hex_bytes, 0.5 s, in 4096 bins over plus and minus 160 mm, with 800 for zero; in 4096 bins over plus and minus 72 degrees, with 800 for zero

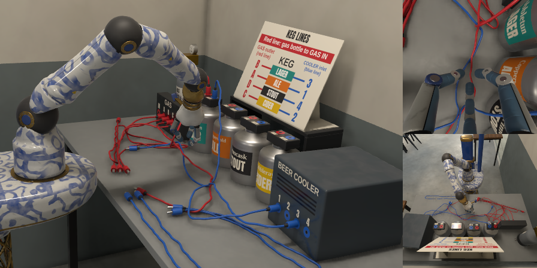R -12 598 1645, -7 91 41, 99 0 17, 23, tips 0 -19 147, 17 9 147, -17 10 146. Base. Camera 1478, 2 33 94, 100 -6 0

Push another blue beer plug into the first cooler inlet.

7BA8018697FD7F87F9D73800800800800800800800800800800800800
